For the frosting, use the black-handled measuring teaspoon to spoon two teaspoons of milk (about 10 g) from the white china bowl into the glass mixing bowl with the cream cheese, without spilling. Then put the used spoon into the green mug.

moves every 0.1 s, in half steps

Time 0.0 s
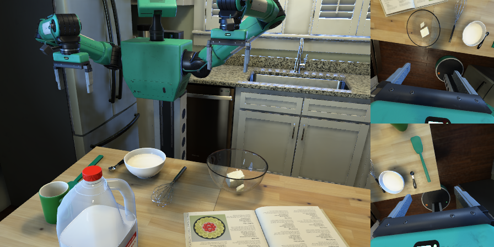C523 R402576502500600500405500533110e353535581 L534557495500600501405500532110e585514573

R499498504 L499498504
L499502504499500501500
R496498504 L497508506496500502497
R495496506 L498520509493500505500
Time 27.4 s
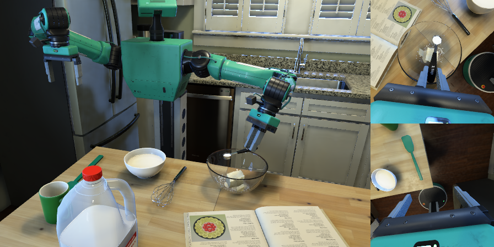C523 R390571511500600500405500533110e343533589 L554620474463590476466511593021e609585573

L520492502481500480500
L510494504478500477500
L504494504476500476500
L500492506475500474500
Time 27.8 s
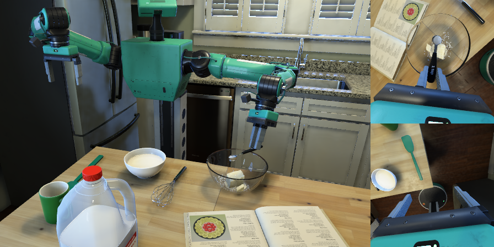C523 R390571511500600500405500533110e343533589 L557619474478590462470530590021e612579578

L497490506476500473500
L497490506475500472500
L497492506475500472500
L498492509475500472500
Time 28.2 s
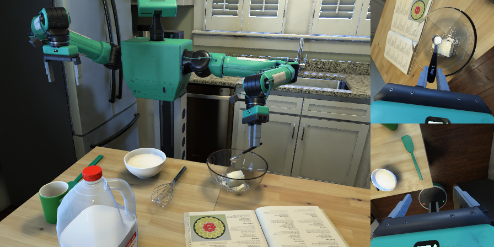C523 R390571511500600500405500533110e343533589 L557618475496584446478552583021e613575581

L498492509475500472500
L498494509475500472500
L495496509476500470500
L495496509476500470500
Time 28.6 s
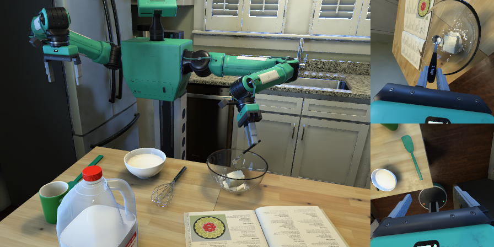C523 R390571511500600500405500533110e343533589 L556617476510574433490567573021e613573582

L495498509475500472500
L496498510476500473500
L493498510479500476500
L495496509482500478500
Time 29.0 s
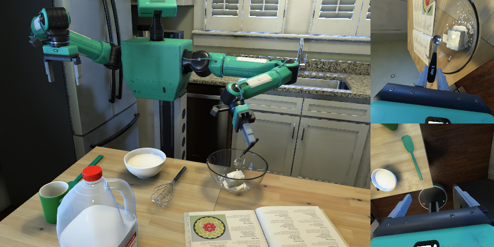C523 R390571511500600500405500533110e343533589 L555617477525556421507581559021e613576581

L496498507485498484500
L497500506488498486500
L499498504492500490500
L499498504494500495500
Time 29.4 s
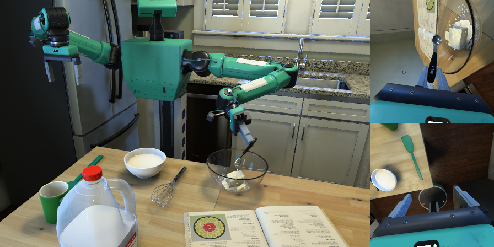C523 R390571511500600500405500533110e343533589 L555617478531546417515584552021e612579580

hold
hold
hold
hold
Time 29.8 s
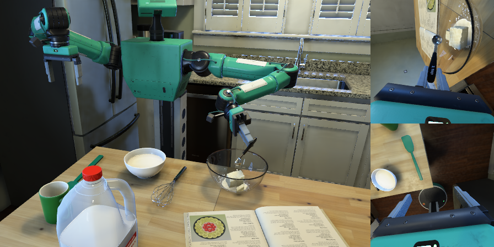C523 R390571511500600500405500533110e343533589 L555617478531544416515585551021e612579580

hold
hold
hold
hold
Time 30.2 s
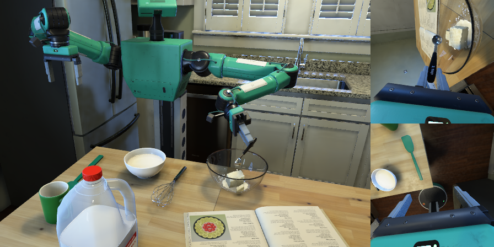C523 R390571511500600500405500533110e343533589 L555617478531544416515585551021e612579580

hold
hold
hold
hold
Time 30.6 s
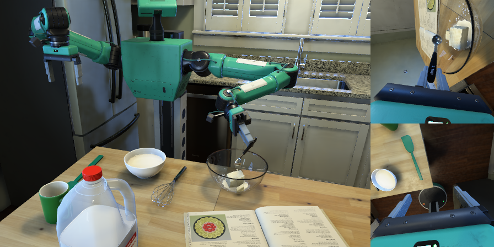C523 R390571511500600500405500533110e343533589 L555617478531544416515585551021e612579580

hold
hold
hold
hold
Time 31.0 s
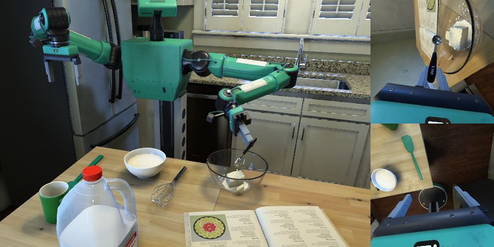C523 R390571511500600500405500533110e343533589 L555617478531544416515585551021e612579580

hold
hold
hold
hold
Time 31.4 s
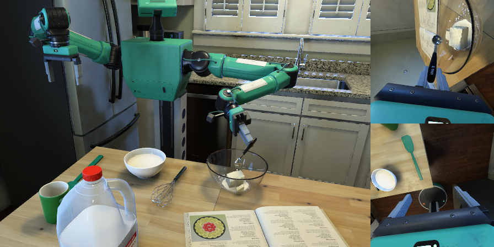C523 R390571511500600500405500533110e343533589 L555617478531544416515585551021e612579580

hold
hold
hold
hold
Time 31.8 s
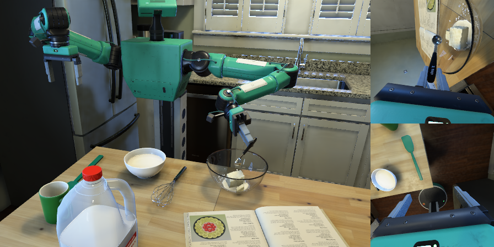C523 R390571511500600500405500533110e343533589 L555617478531544416515585551021e612579580

hold
hold
hold
hold
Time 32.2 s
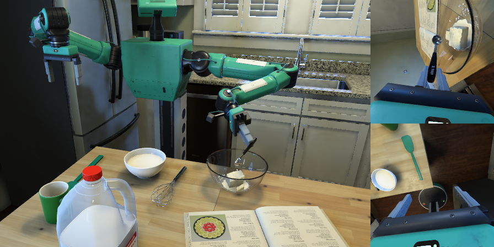C523 R390571511500600500405500533110e343533589 L555617478531544416515585551021e612579580

hold
hold
hold
hold
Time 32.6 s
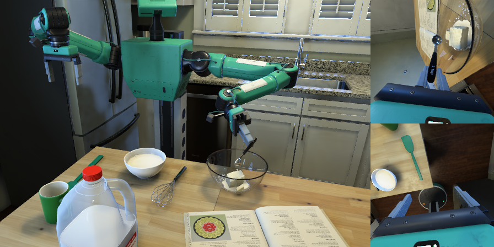C523 R390571511500600500405500533110e343533589 L555617478531544416515585551021e612579580

hold
hold
hold
hold
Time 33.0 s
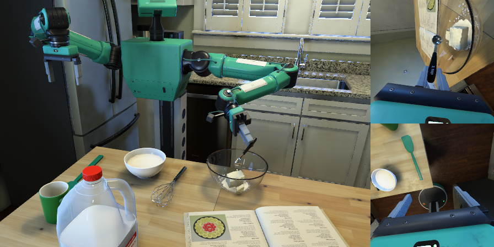C523 R390571511500600500405500533110e343533589 L555617478531544416515585551021e612579580

hold
hold
hold
hold
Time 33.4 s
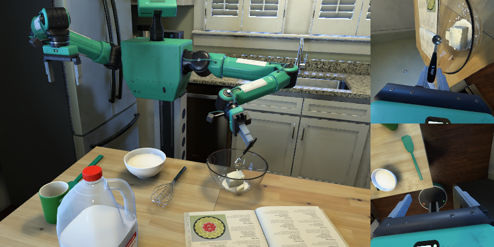C523 R390571511500600500405500533110e343533589 L555617478531544416515585551021e612579580

hold
hold
hold
hold
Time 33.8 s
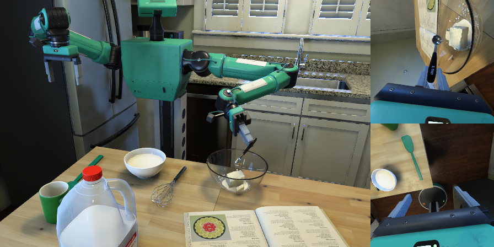C523 R390571511500600500405500533110e343533589 L555617478531544416515585551021e612579580

hold
hold
hold
hold
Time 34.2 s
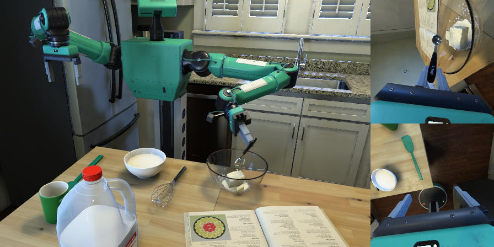C523 R390571511500600500405500533110e343533589 L555617478531544416515585551021e612579580

hold
hold
hold
hold
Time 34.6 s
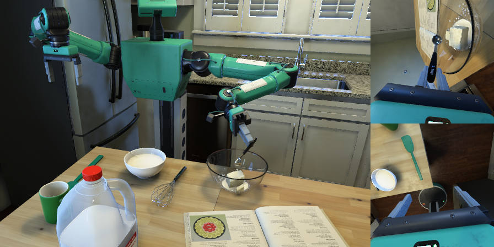C523 R390571511500600500405500533110e343533589 L555617478531544416515585551021e612579580

hold
hold
hold
hold
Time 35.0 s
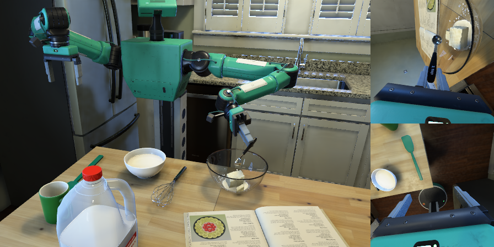C523 R390571511500600500405500533110e343533589 L555617478531544416515585551021e612579580

hold
hold
L496492502500502497500
L491486498500506494500
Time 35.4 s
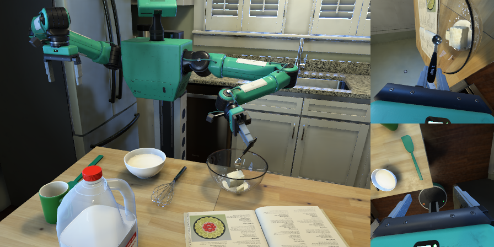C523 R390571511500600500405500533110e343533589 L555617478531544416516585551021e612579579

L483474492501510490500
L475466488501514487500
L462458482502518483500
L449456478502522480500
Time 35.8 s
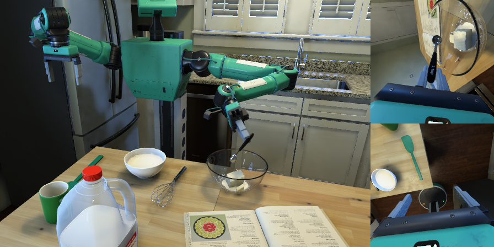C523 R390571511500600500405500533110e343533589 L550610475527543414529582550021e611583577

L436458472502524480500e472548456
L428466470502524480500
L416474467502522480500
L408484468501520482500
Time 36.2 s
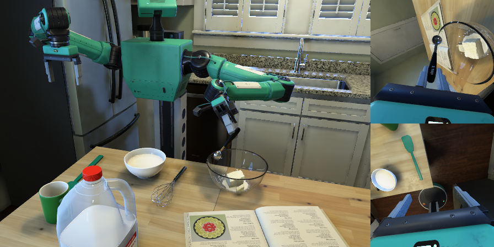C523 R390571511500600500405500533110e343533589 L535604468518542411549575545021e603594566

L403488467501520482500
L403488467501520482500
L402488468501520482500
L401490467501520482500
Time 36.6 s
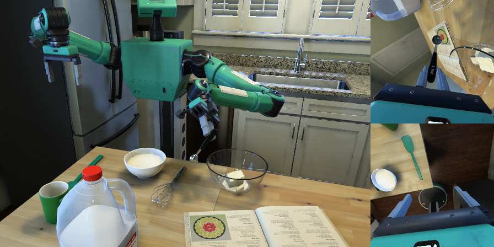C523 R390571511500600500405500533110e343533589 L514601460510540409565567537021e589604552

L399490465502520483500
L401488467502520483500
L399490468502520483500
L399490468501520482500
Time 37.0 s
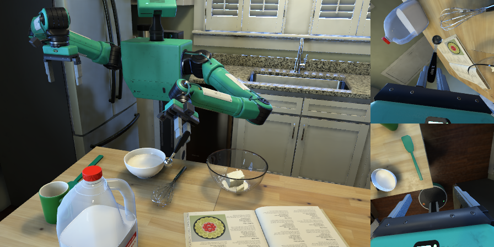C523 R390571511500600500405500533110e343533589 L493600452502541409578556528021e572607539

L399490468501522482500
L398490470502522483500
L396490468502520483500
L395492470502520483500
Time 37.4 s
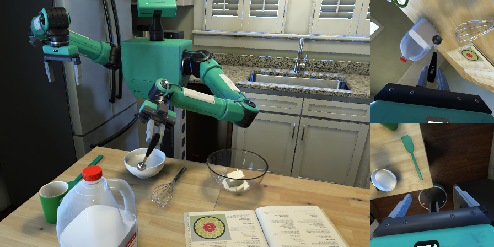C523 R390571511500600500405500533110e343533589 L471598444495543410588545516021e555605530

L395492470502520483500
L398492470501520484500
L395494470501522484500
L395496470502522483500
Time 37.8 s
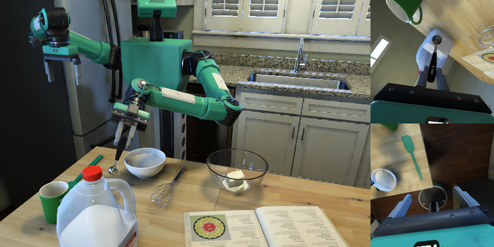C523 R390571511500600500405500533110e343533589 L449597437487545412594533503021e537601523

L397494471502520483500
L397494474502520483500
L401496475502522483500
L404498475502522480500
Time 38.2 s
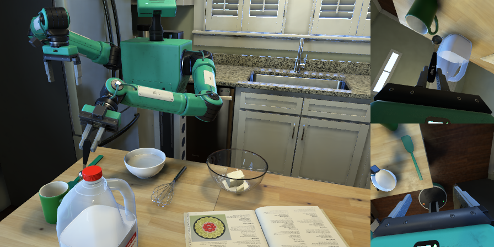C523 R390571511500600500405500533110e343533589 L427597430480549415597519488021e518594520

L415502477502522480500
L424504482502522480500
L441504487501520484500
L457504491501518487500
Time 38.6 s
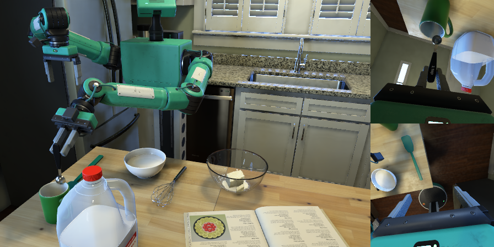C523 R390571511500600500405500533110e343533589 L410597426475554419596505474021e501587521

L474504496502512491500
L486500498501508496500
L494500500500504497500
hold
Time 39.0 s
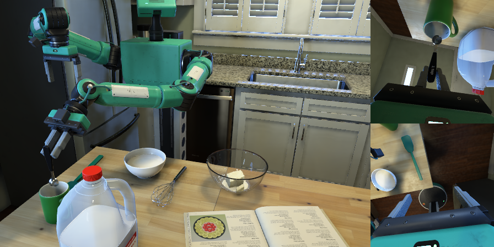C523 R390571511500600500405500533110e343533590 L406598424472556422594501467021e496585522

hold
hold
hold
hold
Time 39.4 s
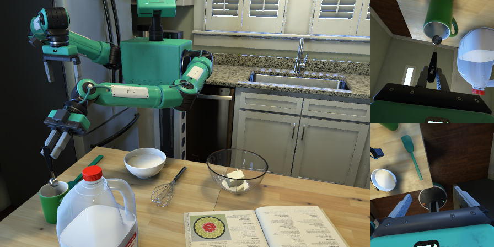C523 R390571511500600500405500533110e343533590 L406598424473556422595500467021e496585522

L504498504
hold
hold
hold
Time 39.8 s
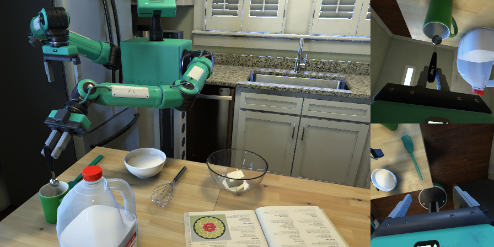C523 R390571511500600500405500533110e343533590 L406598425473556422595500467021e497585522

L501504501
L503512503
L503526503
L503538503
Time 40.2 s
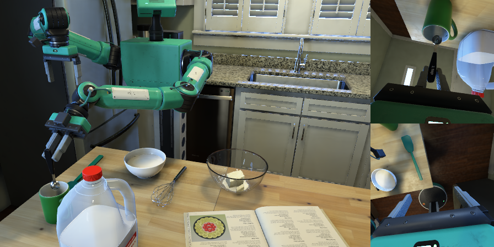C523 R390571511500600500405500533110e343533590 L406601425473556422594500467021e497587522

L503550503
L503556503
L504556504
L504554504
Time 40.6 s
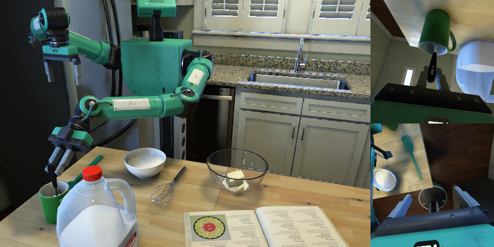C523 R390571511500600500405500533110e343533590 L407613425473556422594501467021e498593522

L503544503
L502534504501498501500
L502522504
L502514504
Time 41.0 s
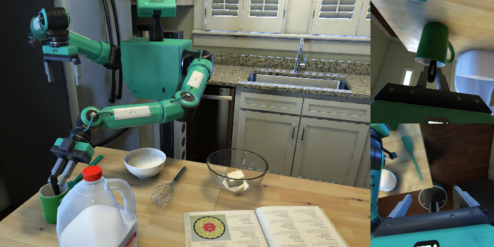C523 R390571511500600500405500533110e343533590 L407621425473556422595501468021e498597523

L502508504
hold
L501500501
L501498501
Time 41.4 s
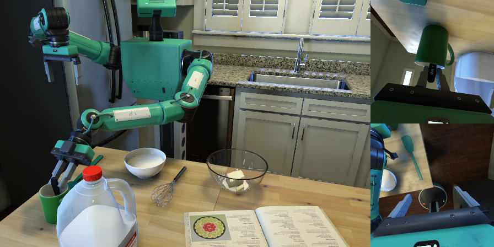C523 R390571511500600500405500533110e343533590 L407623425473556422595501468021e497597523

hold
hold
L503498503500500500515
hold
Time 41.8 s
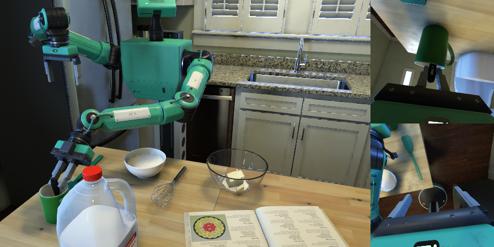C523 R390571511500600500405500533110e343533590 L407623425473556422595501468022e497597523

hold
hold
hold
L502494504
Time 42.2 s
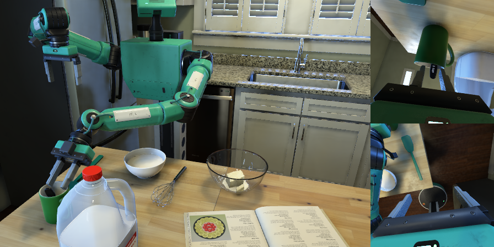C523 R390571511500600500405500533110e343533590 L407623425473556422595501468036e497597523

L502490507
L503482511
L508474515499500501509
L510458522
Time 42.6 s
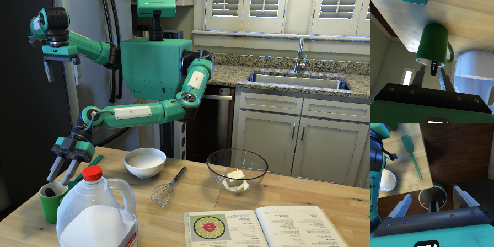C523 R390571511500600500405500533110e343533590 L407620426473556422595501468044e500597523

L513444531500500500518
L513426539
L515416546500500500513
L518414546
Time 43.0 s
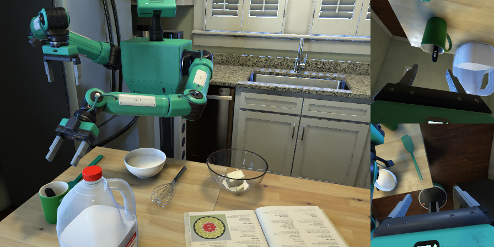C523 R390571511500600500405500533110e343533590 L409608433473556422595502468072e506593521

L516424542500502500504
L511440532
L507460522
L505478513
